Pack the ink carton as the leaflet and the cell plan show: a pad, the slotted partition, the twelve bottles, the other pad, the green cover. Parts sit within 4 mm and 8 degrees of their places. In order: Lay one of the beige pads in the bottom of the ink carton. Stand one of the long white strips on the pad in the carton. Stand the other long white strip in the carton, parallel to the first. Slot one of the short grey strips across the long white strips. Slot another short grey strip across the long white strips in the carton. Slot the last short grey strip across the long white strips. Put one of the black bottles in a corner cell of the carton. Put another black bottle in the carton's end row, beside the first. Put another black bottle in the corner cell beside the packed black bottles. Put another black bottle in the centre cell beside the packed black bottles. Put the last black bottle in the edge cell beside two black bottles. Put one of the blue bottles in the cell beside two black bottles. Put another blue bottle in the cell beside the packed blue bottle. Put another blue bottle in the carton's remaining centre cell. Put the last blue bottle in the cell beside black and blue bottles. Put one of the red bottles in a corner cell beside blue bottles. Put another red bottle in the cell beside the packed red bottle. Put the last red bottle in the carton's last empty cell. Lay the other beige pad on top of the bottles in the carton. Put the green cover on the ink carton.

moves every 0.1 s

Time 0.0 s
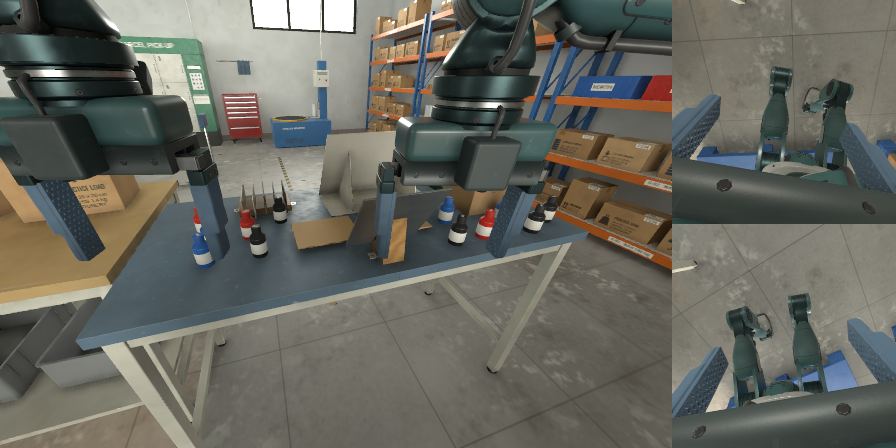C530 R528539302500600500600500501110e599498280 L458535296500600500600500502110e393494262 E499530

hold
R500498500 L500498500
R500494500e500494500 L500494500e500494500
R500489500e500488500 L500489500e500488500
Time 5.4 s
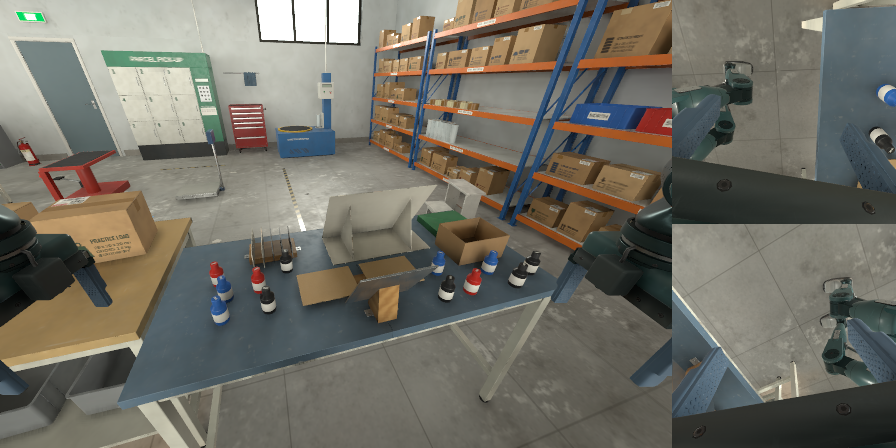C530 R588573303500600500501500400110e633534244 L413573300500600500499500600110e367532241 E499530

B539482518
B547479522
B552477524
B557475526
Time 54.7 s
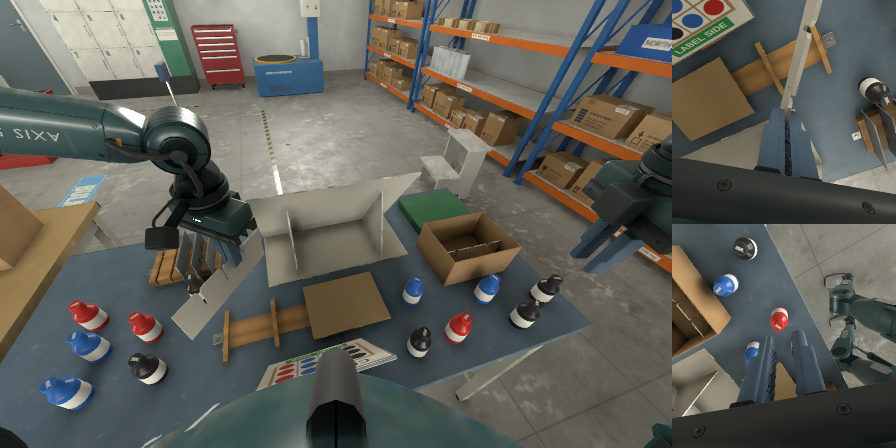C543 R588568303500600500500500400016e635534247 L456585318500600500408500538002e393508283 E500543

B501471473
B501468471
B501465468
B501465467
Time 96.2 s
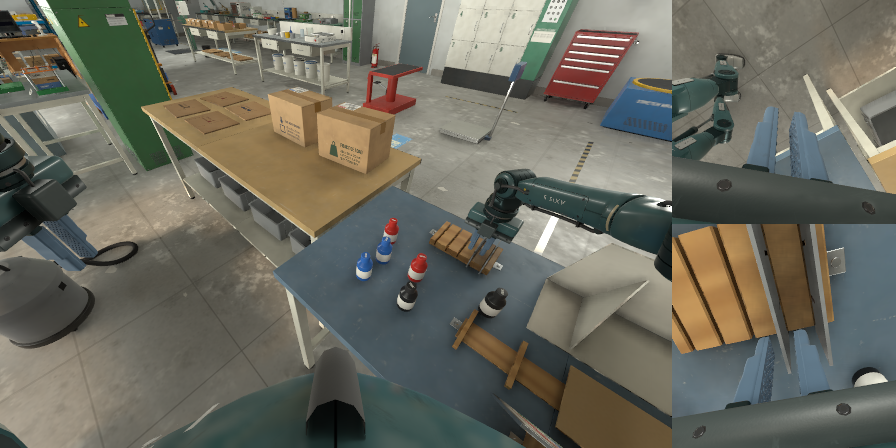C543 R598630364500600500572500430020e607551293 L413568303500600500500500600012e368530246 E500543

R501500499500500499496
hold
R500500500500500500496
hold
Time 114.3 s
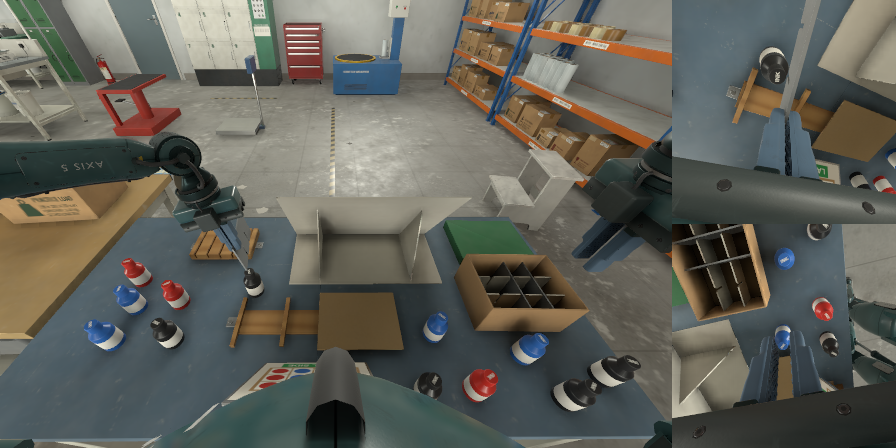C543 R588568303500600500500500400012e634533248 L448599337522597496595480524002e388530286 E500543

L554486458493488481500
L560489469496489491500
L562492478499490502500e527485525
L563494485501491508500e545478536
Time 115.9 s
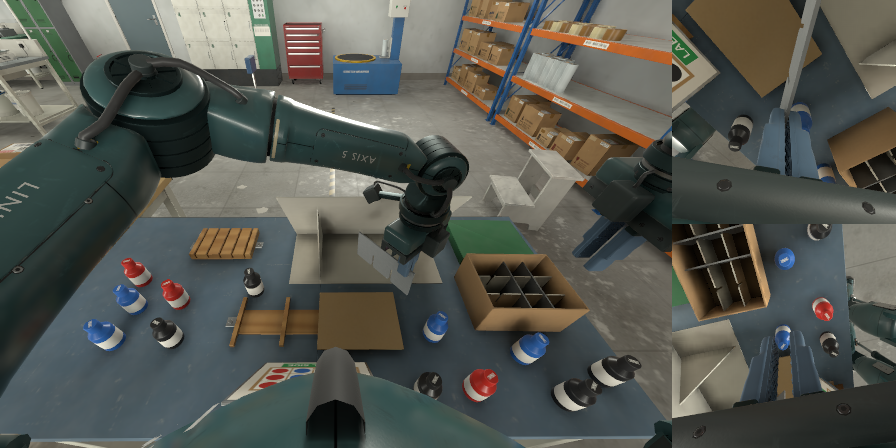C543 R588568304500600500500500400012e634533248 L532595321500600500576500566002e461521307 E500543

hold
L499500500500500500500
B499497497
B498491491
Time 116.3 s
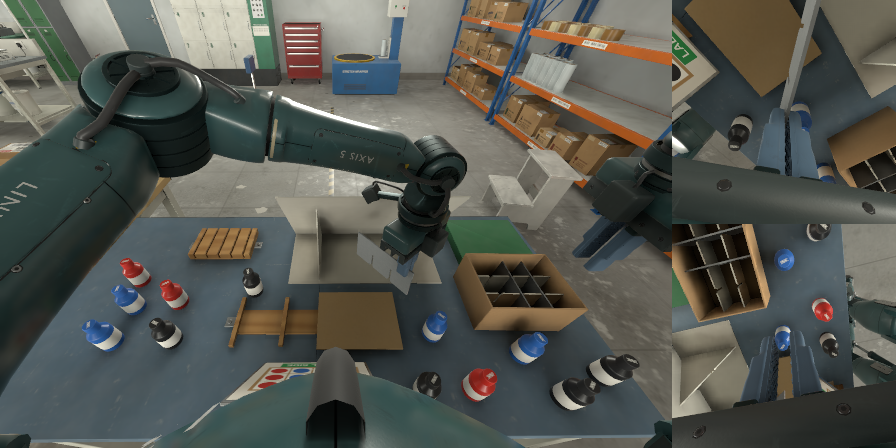C543 R588568303500600500500500400012e634533248 L532595321500600500575500566002e460521307 E500543

B497484485
B496478479
L502500500 B495473474
B494470471
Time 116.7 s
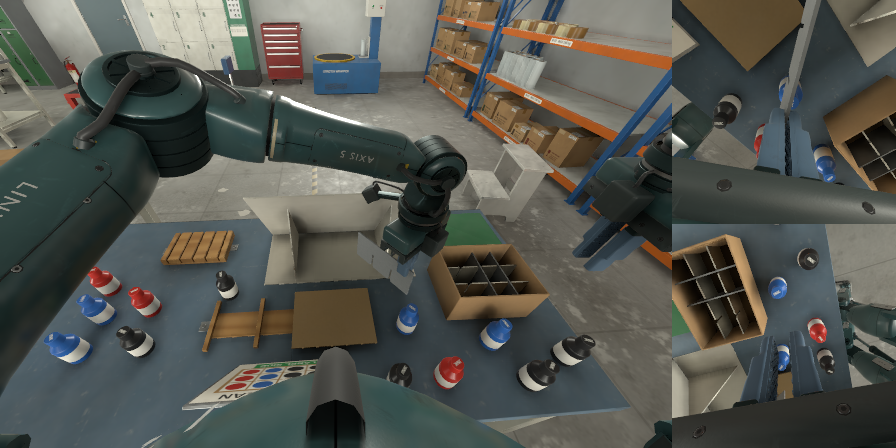C543 R588568303500600500500500400012e632533249 L532595321500600500576500566002e458521306 E500543

B494467468
B493465467
B493465466
B493467467
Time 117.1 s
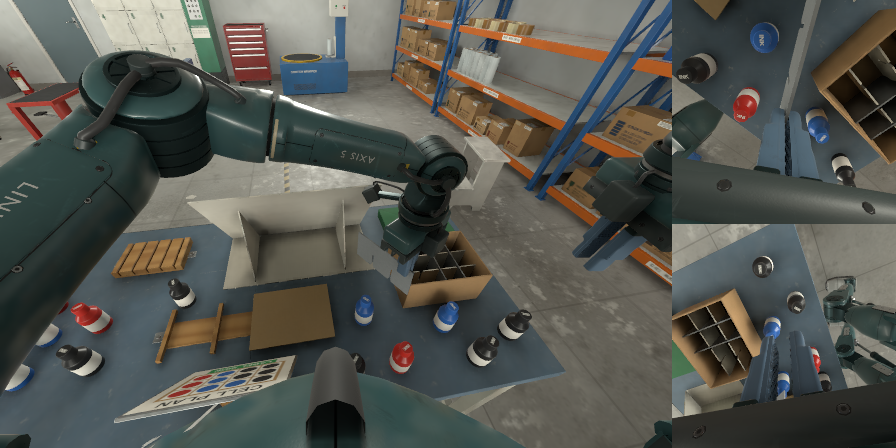C543 R588568303500600500500500400012e632533250 L532595321500600500576500566002e458521306 E500543

B494469469
B494472474
B495477478
B497483483
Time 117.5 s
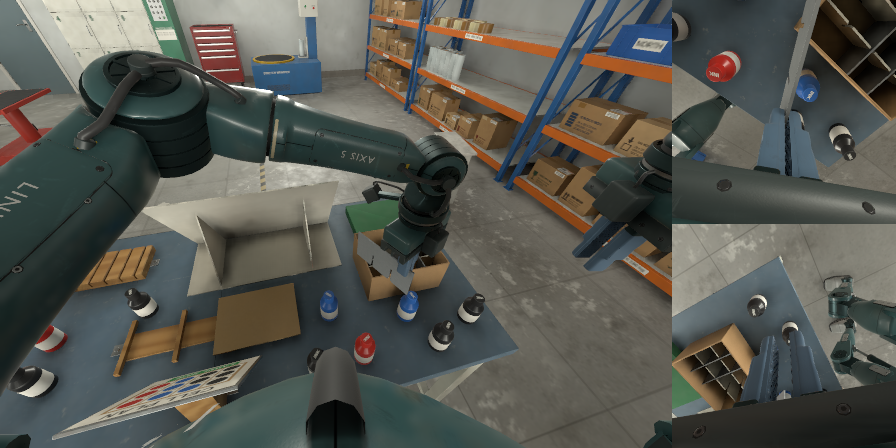C543 R588568304500600500500500400012e633533249 L532595321500600500576500566002e459521307 E500543

B498489489
B499495495
hold
hold
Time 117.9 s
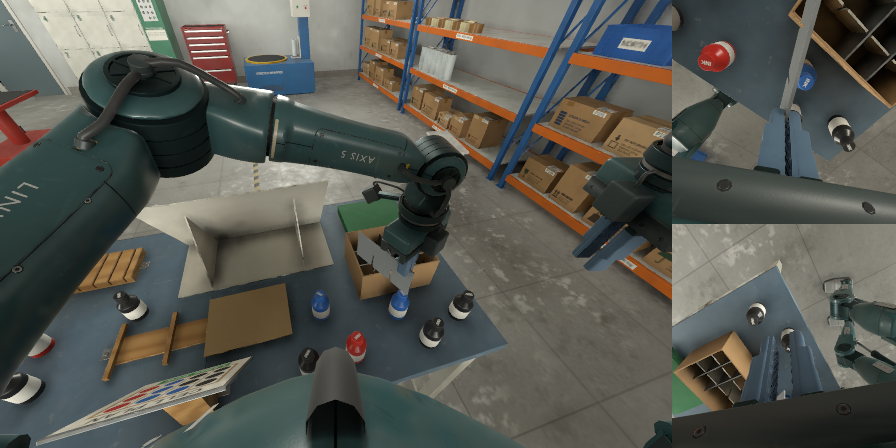C543 R588568304500600500500500400012e634533248 L532595321500600500576500566002e461521307 E500543

hold
L500500500
hold
hold
E502500
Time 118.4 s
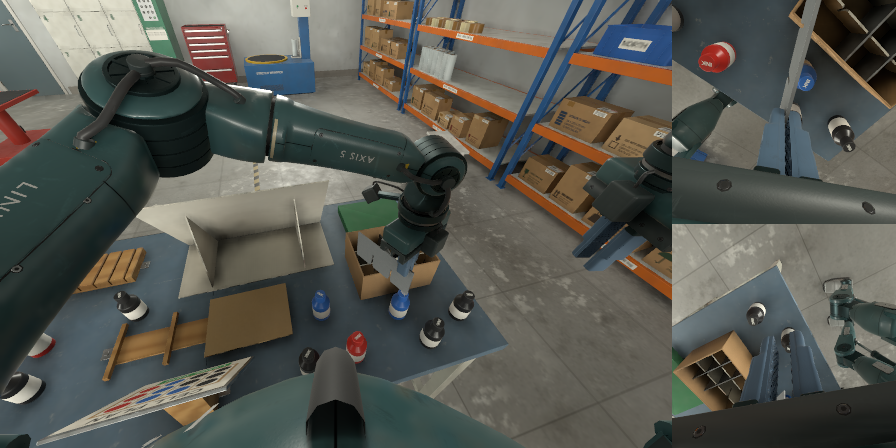C543 R588568303500600500500500400012e634533248 L532595321500600500576500566002e461521307 E500543

E517500
E543500
E570500
E583500
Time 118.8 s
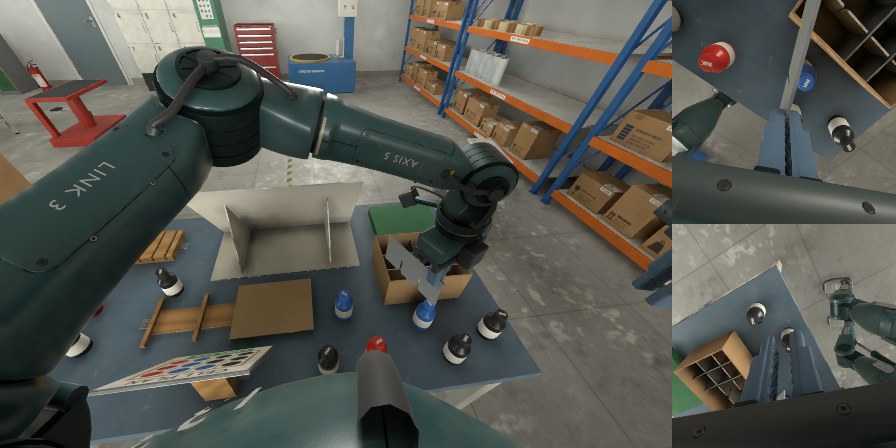C543 R601568286500600500481500402012e636533222 L548595313500600500586500550002e476521313 E511543

E574500
hold
hold
hold
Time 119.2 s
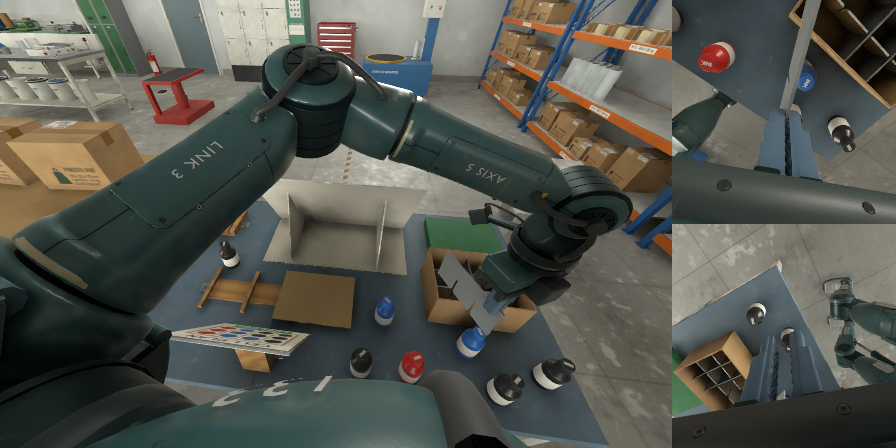C543 R611568264500600500462500408012e631533195 L565595302500600500595500531002e494521316 E523543

hold
hold
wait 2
L504500509
L509500520
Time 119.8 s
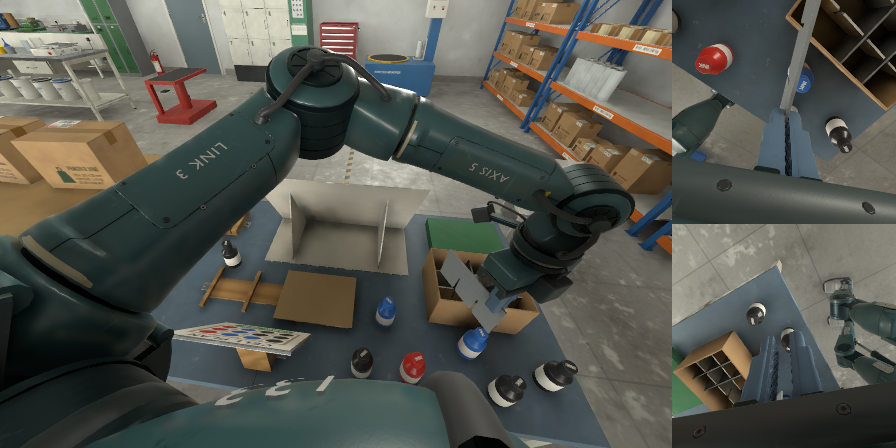C543 R611568264500600500461500408012e631533194 L566594303500600500595500531002e495521316 E523543

L514501533
L518503540
L518508539
L515514533
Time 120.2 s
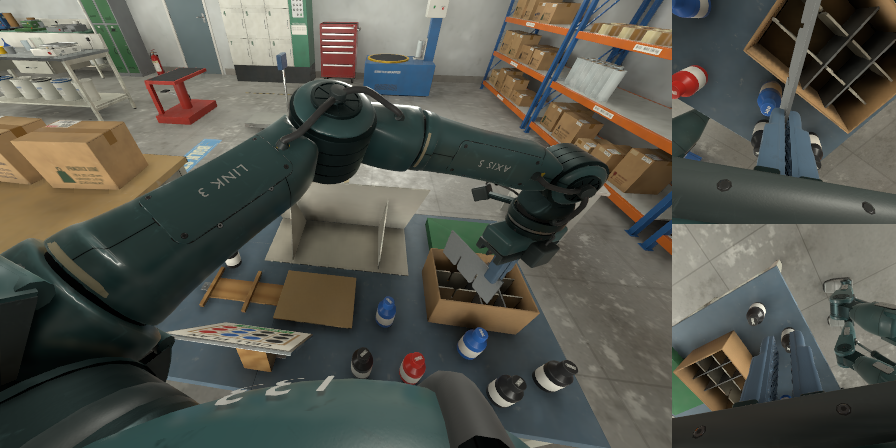C543 R611568264500600500461500408012e631533194 L573596318500600499595500531002e499528314 E523543

L509518522
L505517512501499500500
L503510505
hold
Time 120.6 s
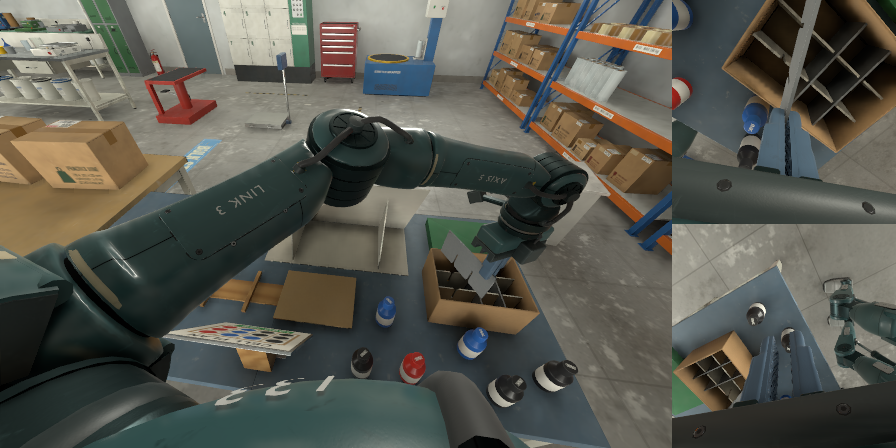C543 R611568264500600500461500408012e631533194 L575602325500600500595500532002e503534312 E523543

L500501500
hold
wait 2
L500503503
L499506505
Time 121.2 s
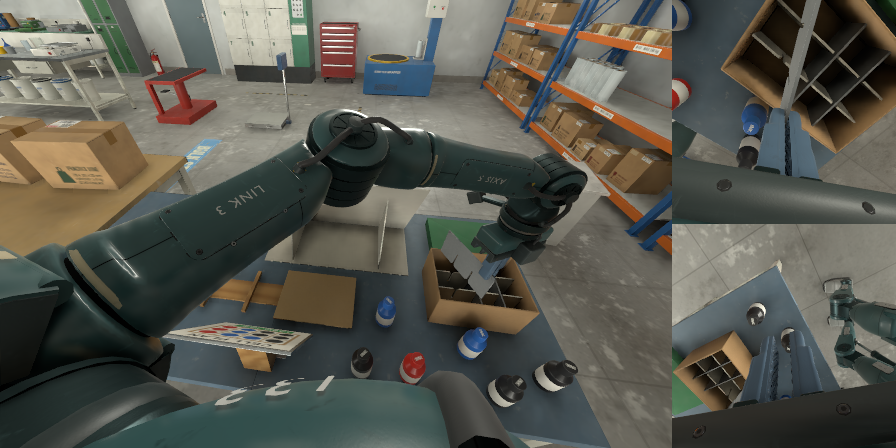C543 R611568264500600500461500408012e631533194 L575602325500600500595500532002e503534312 E523543

L500511503
L500513501500501500500
L497511499500508500500
L493506499500515499500
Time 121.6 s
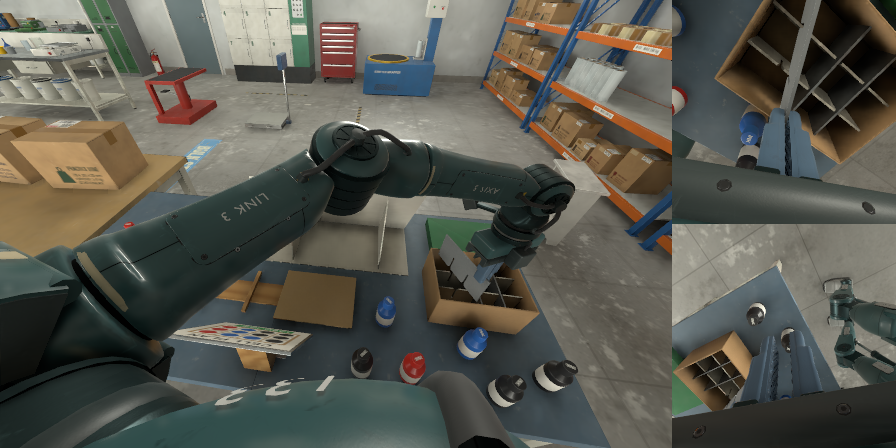C543 R611568264500600500461500408012e631533194 L575607326500600500596500527002e503537312 E523543

L492504498500518499500
L492503499500518500500
L493503499500518500500
L493503500500517500500
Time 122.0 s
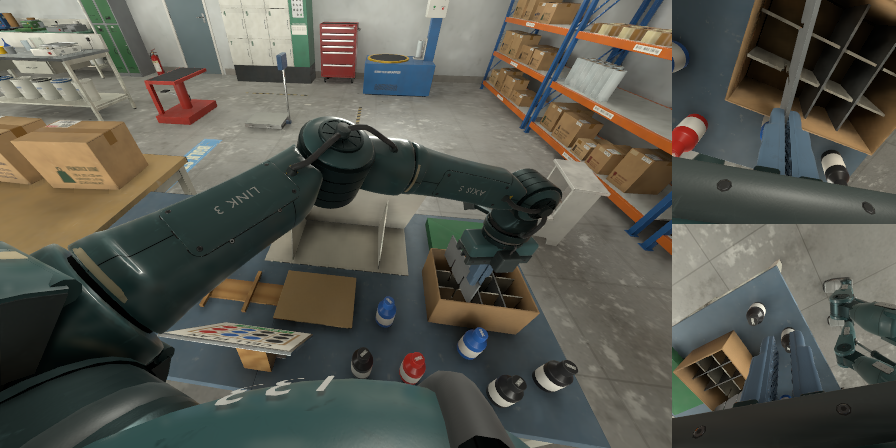C543 R611568264500600500461500408012e631533194 L572609325500600500600500504002e499537315 E523543

L494503500500514500500
L495504500500509500500
L498507500500505500500
L499509500
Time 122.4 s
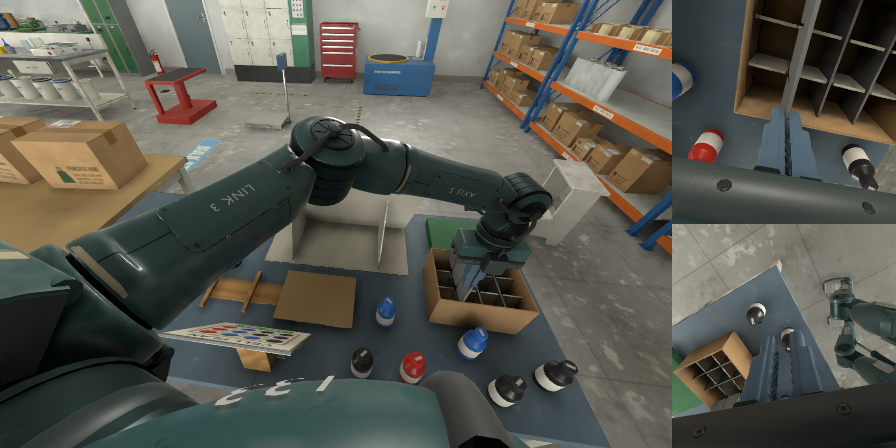C543 R611568264500600500461500408012e631533194 L569611325500600500599500485002e497538317 E523543

L500511500
L500512500
L500513500
L500512500
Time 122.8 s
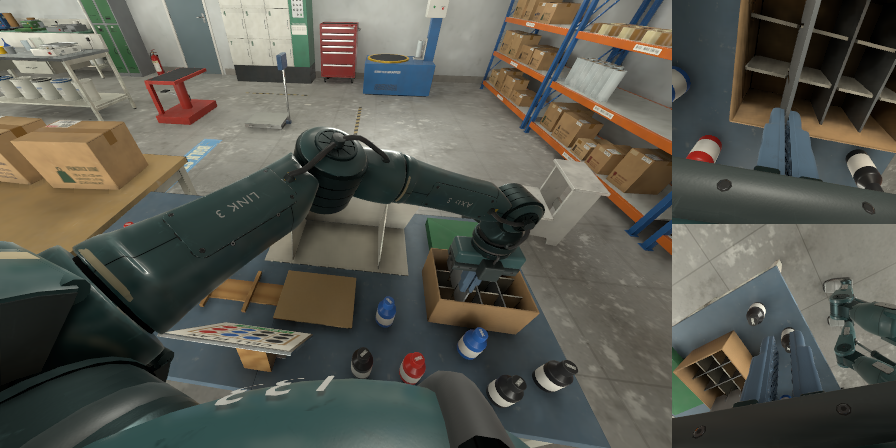C543 R611568264500600500461500408012e631533194 L569616325500600500599500485002e498541316 E523543

L500510500
L500508500
L500508500
L500508500
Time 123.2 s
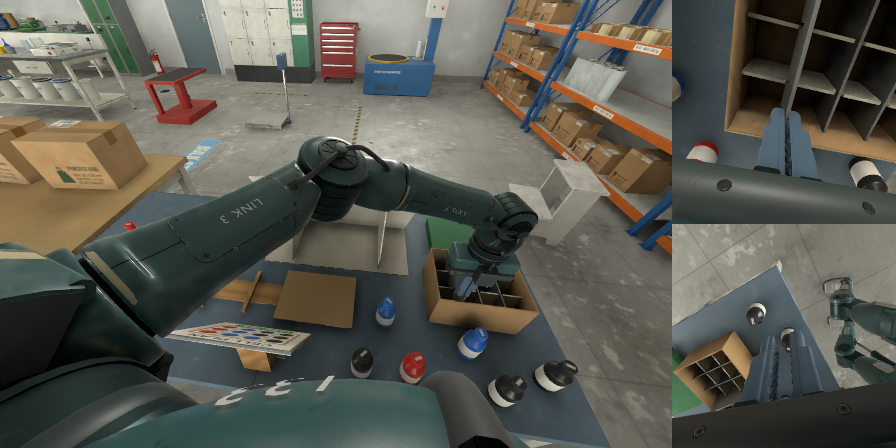C543 R611568264500600500461500408012e631533194 L569620326500600500599500485002e498543316 E523543

L500508499
L500509499
L500511500
L500512500
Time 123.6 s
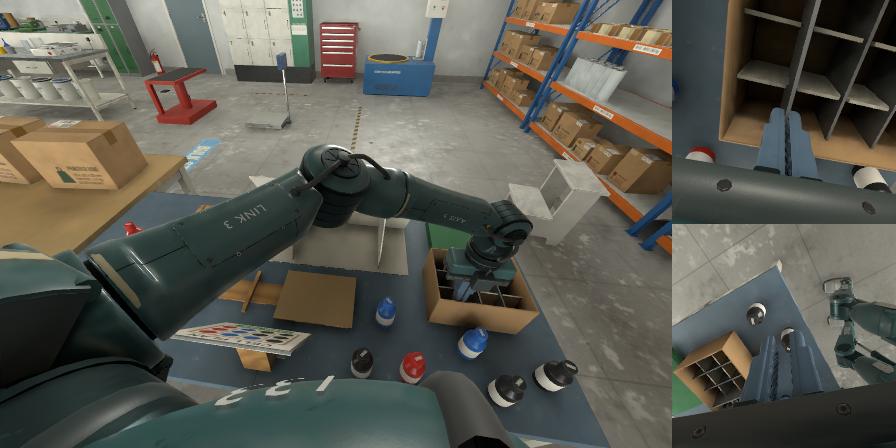C543 R611568264500600500461500408012e631533194 L569624325500600500599500485002e499546315 E523543

L500512500
L500511500
L500507500
hold
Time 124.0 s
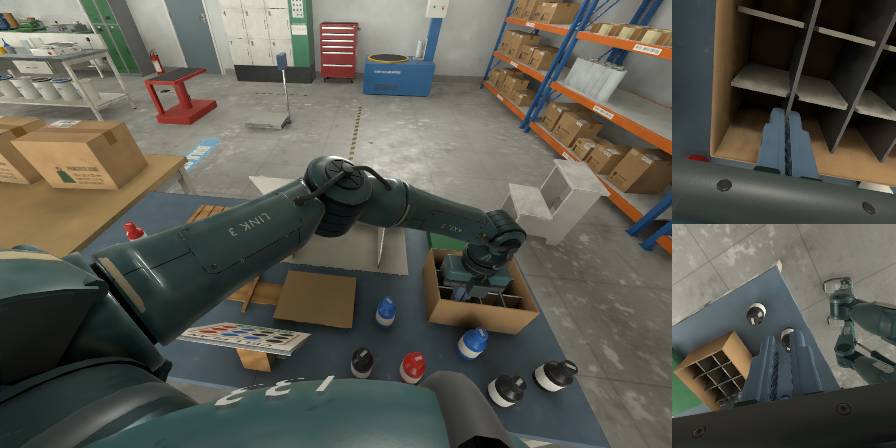C543 R611568264500600500461500408012e631533194 L569628325500600500599500485002e500549314 E523543

hold
hold
L500502500
L500504500500500500511
hold
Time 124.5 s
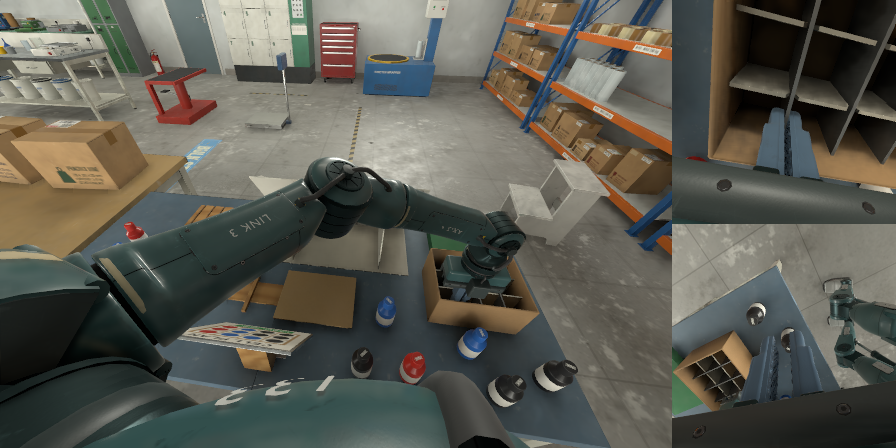C543 R611568264500600500461500408012e631533195 L569629325500600501599500485007e500549314 E523543

hold
hold
L500500500
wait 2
L500491500
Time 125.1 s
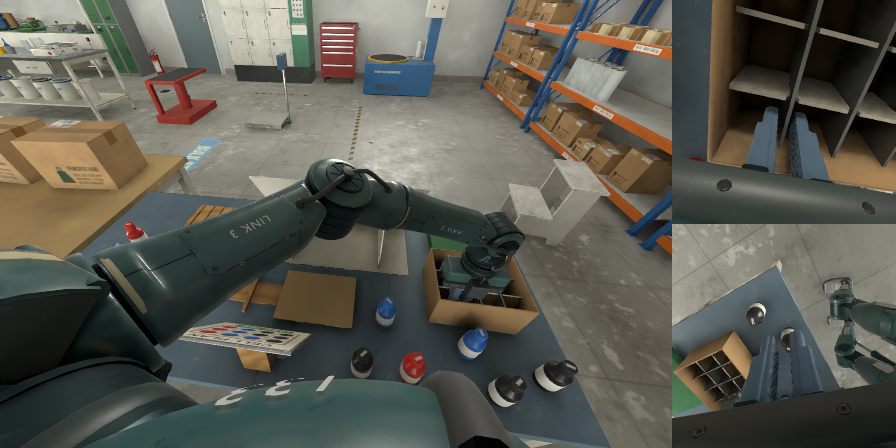C543 R611568264500600500461500408012e631533194 L569629325500600500599500485013e500549314 E523543

L500481500
L500474501
L499471501500500500529e495478505
L492470501499499500500
